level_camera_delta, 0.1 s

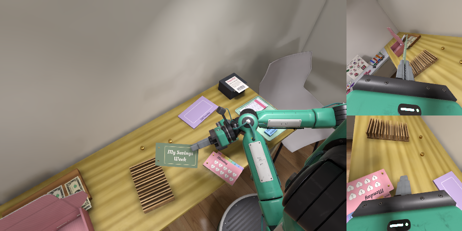R 121 909 527, -76 64 -14, -40 -29 87, 0. L 33 717 392, -92 30 -24, 4 70 72, 2. Base. Camera 983, -5 80 60, 100 6 0

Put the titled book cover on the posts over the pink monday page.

R500500500 L539523487485509504498
